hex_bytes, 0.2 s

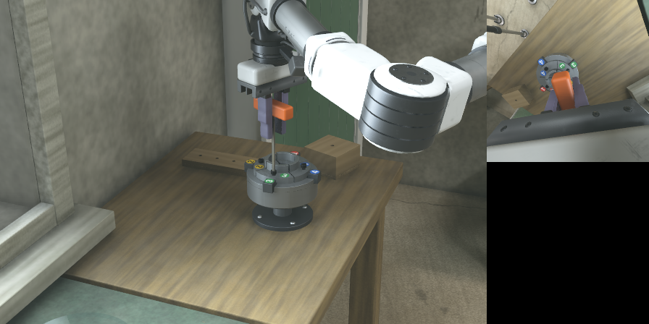R 35 499 1186, 0 100 0, -77 0 -63, 19. Base. Camera 687, -1 43 90, 100 3 0

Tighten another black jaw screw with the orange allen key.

8008017DE7FD80046FFFF800800800
